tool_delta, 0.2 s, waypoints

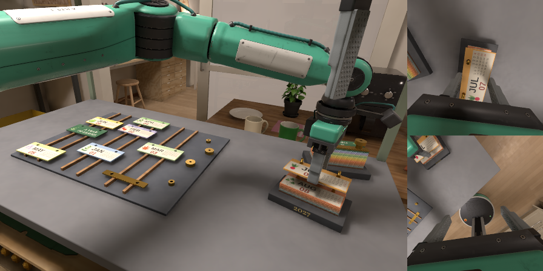R 159 53 178, 0 100 0, 51 0 -86, 110. L 261 293 454, 0 100 -1, -62 -1 -78, 57. Base. Camera 387, 2 43 90, 100 -4 0

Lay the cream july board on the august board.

R500500500 L500500530501499500489 B500500500
